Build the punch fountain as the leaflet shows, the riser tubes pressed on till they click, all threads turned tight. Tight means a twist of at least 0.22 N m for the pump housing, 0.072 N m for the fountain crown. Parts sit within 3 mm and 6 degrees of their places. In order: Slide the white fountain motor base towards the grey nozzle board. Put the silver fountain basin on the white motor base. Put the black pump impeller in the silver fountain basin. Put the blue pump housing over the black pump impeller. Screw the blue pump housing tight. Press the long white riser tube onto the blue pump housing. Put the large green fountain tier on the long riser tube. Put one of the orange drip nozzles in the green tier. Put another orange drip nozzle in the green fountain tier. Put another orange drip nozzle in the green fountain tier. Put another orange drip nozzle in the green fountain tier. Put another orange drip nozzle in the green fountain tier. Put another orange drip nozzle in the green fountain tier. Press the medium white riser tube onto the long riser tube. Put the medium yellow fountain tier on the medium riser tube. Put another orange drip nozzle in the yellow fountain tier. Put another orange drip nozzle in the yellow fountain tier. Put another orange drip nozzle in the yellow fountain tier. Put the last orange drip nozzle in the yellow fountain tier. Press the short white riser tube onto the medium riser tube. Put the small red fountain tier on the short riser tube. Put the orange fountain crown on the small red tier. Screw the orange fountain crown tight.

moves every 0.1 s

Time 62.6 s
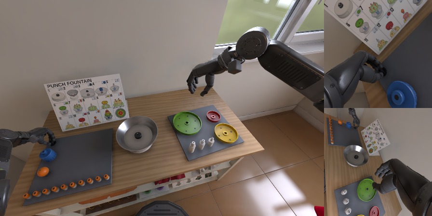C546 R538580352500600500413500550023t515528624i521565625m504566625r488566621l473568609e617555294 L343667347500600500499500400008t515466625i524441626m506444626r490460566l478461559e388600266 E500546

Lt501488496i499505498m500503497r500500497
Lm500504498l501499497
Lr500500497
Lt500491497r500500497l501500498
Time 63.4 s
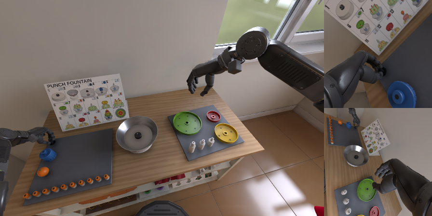C546 R538580352500600500413500550023t515528624i521565625m504566625r488566621l473568609e617555294 L344664347500600500499500400006t515464624i524441625m506444625r490460559l479460554e388601264 E500546

L521479501r500499497l500499498
L538481501
L549484502
L553486503t501489497i499507498m500505498r499499499l500499499
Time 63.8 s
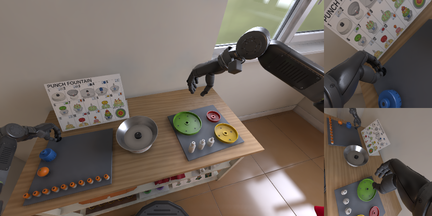C546 R538580352500600500413500550023t515528624i521565625m504566625r488566621l473568609e617555295 L359657348500600500500500400006t515464624i524441625m506444625r490459557l478459552e388605254 E500546

L555487504t501487496m500506498
L555487503i499508498r500499499l500499499
L554487503m499506497r500498499
L554488503
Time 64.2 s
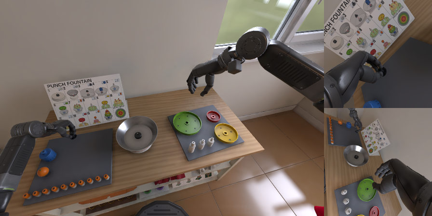C546 R538580352500600500413500550023t515528624i521565625m504566625r488566621l473568609e617555294 L382652350500600500500500400005t516463624i524442626m506444625r490457556l478458551e391609249 E500546

L554487504i498507497
L554487503
L554486503
L555487504
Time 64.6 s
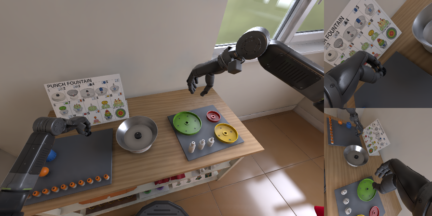C546 R538580352500600500413500550023t515528624i521565625m504566625r488566621l473568609e617555294 L404647351500600500500500400005t516463624i524442625m506444625r490457556l478458551e396614250 E500546

L555488504
L554488503
L554489503
L555491503500501500500
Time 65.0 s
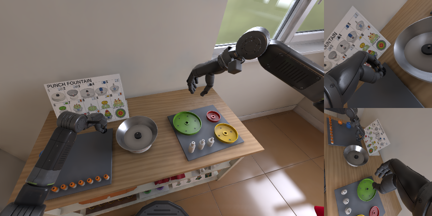C546 R538580352500600500413500550023t515528624i521565625m504566625r488566621l473568609e617555294 L427643353500600500500500400005t516463624i524442625m506444625r490457556l478458551e404619256 E500546

L555493504e531511517
L555494504
L555496503
L553498503
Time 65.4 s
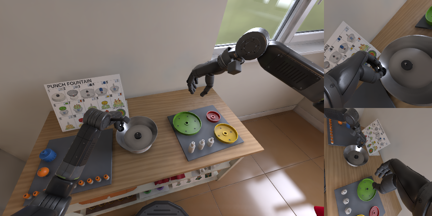C546 R538580352500600500413500550023t515528624i521565625m504566625r488566621l473568609e616555294 L450642355500600500499500400005t516463624i524442625m506444625r490457556l478458551e417623264 E500546

L549499502
L542501502
L528505501
L514509500
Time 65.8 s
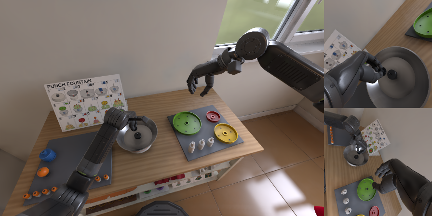C546 R538580352499600500413500550023t515528624i521565625m504566625r488566621l473568609e616555294 L465643356500600500499500400005t516463624i524442625m506444625r490457556l478458551e428625268 E500546

L504508499
hold
R499499499
hold
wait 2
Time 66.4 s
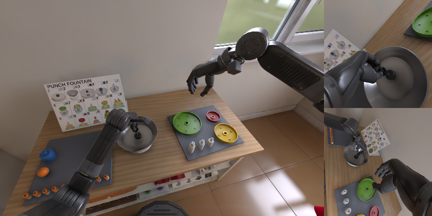C546 R538581352499600500413500550023t515528624i521565625m504566625r488566621l473568609e616555294 L466645356500600500499500400005t516463624i524442625m506444625r490457556l478458551e429625268 E500546

L499499499m500504498
L498499499
hold
hold
L499499499
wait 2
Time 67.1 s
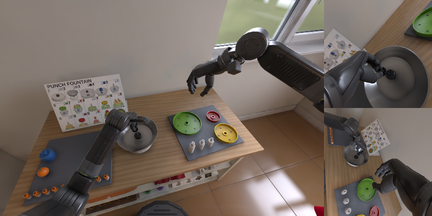C546 R538581352499600500413500550023t515528624i521565625m504566625r488566621l473568609e616555294 L465645356500600500499500400005t516463624i524442625m506444625r490457556l478458551e429625267 E500546

L501501498
L502503497
L502504497
L502503497
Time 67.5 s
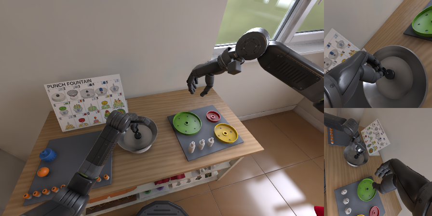C546 R538580352499600500413500550023t515528624i521565625m504566625r488566621l473568609e616555294 L466646355500600500499500400005t516463624i524442625m506444625r490457556l478458551e429626267 E500546

L502503497
L501503496
L501504496
L501503497
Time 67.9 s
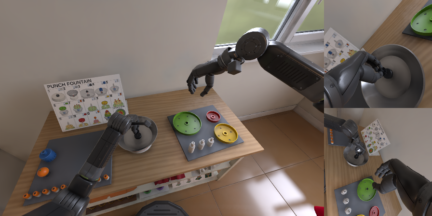C546 R538581352499600500413500550023t515528624i521565625m504566625r488566621l473568609e616555294 L467648354500600500499500400005t516463624i524442625m506444625r490457556l478458551e429626265 E500546

L502503497
L502503497
L501504497
L500504498
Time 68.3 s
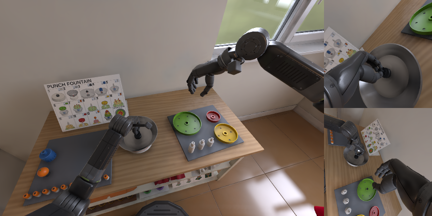C546 R538581352499600500413500550023t515528624i521565625m504566625r488566621l473568609e616555294 L468650353500600500499500400005t516463624i524442625m506444625r490457556l478458551e430627264 E500546

L499505499t500487495i498508497
L499505499
L499505499
L499504499
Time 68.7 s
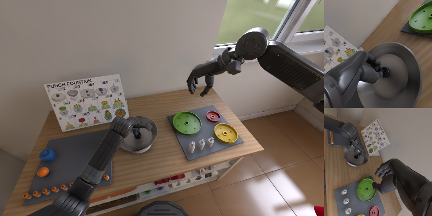C546 R538581352499600500413500550023t515528624i521565625m504566625r488566621l473568609e616555294 L468653353500600500499500400005t515463624i524442625m506444625r490457556l478458551e430627263 E500546

L500504499
L500504499
L499503499
hold
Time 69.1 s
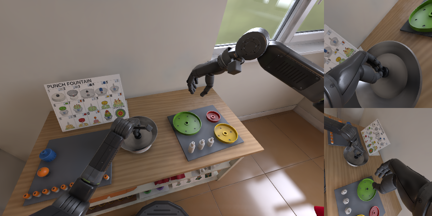C546 R538581352499600500413500550023t515528624i521565625m504566625r488566621l473568609e616555294 L468654353500600500499500400005t515463624i524442625m506444625r490457556l478458551e430628263 E500546

L499499499
hold
Lt500491497i499506498m500504499
Lt500497499i500502499m500501499
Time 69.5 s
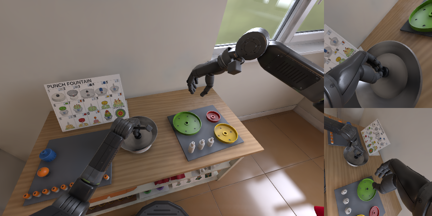C546 R538581352499600500413500550023t515528624i521565625m504566625r488566621l473568609e616555294 L468654353500600500499500400006t515463624i524442625m506444625r490457556l478458551e430628263 E500546

Lt500501500i500499500m500499500
Lt500501500i500499500
Lt500502500i500498500m500498500
Lt500502500i500498500m500497500
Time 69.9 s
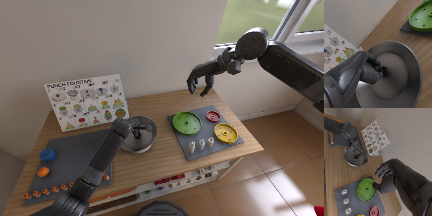C546 R538581352499600500413500550023t515528624i521565625m504566625r488566621l473568609e616555294 L468654353500600500499500400010t515466624i524440625m506442625r490457556l478458551e430628263 E500546

Lt500505500i500494500m500493500r500501501l500501501
Lt500505500r500501502l500500503
Li500497500r500502506l500501504
Lr500501504l501503504
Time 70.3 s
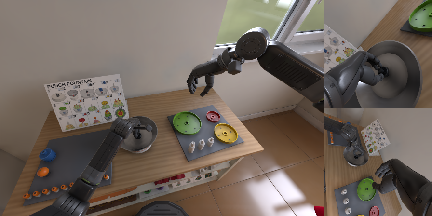C546 R538581352499600500413500550023t515528624i521565625m504566625r488566621l473568609e616555294 L468654353500600500499500400021t515471624i524435625m506435625r490459560l478459554e430628263 E500546

L499497499t500501500r500503504l501502505
L499488499r500501505l500500503
L495479498t500504500i500497500m501497500l500499503
L481475495t500509500i500492500m501491500r500499503l500500502
